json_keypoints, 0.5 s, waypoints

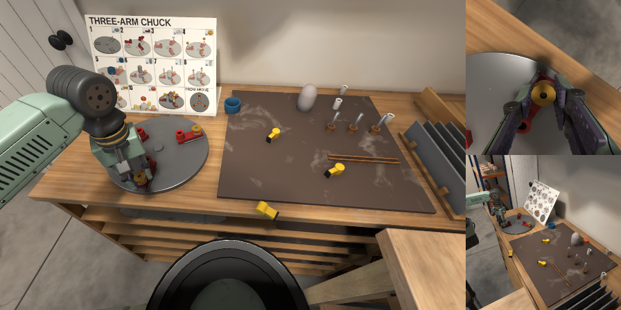R 524 215 910, 1 1 -100, -43 90 0, 28. Camera 232 -4 1337, 63 -4 -78, -6 -100 0
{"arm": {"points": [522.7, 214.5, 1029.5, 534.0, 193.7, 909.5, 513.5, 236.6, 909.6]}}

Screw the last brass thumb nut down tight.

{"arm": {"points": [523.0, 213.8, 1029.4, 520.9, 194.5, 909.4, 526.5, 233.5, 909.5]}}
